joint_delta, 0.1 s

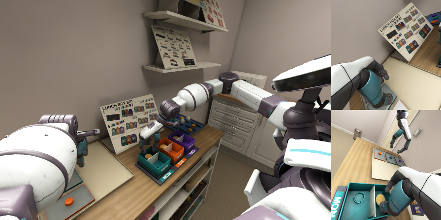R joints 129 29 -108 110 81 -41 24, 657 109 93, -1 -1 -100, 46 89 -2, 17, tips 21 33 153, 23 85 155, 8 54 90. L joints 136 72 -109 102 90 -50 7, 754 410 156, 0 0 -100, -92 39 0, 43, tips 22 -26 153, 34 -90 155, 9 -90 154. Torso joints 418. Base. Camera 178 552 628, 60 -69 -41, -73 -68 7

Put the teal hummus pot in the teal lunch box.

R502500503500506497497503t500497500i499501500m500501503 L500500500500500500500501t500500500i500500499 B500500500
